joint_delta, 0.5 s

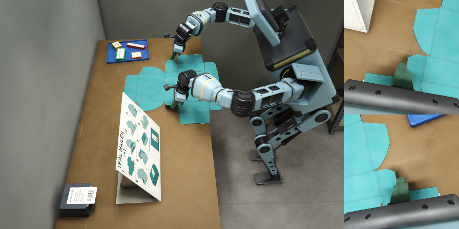R joints 124 34 -88 83 -106 80 -129, 669 -201 48, 37 -1 -93, -1 -100 0, 0. L joints 134 33 -103 82 -95 70 -129, 673 196 48, 37 -2 -93, -1 -100 1, 0. Torso joints 335. Base. Camera 658 1433 1323, 1 -68 -74, -100 2 -4

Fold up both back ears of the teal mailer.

R522426507465509528532501 L521430507471521524534500 T501 B500500500
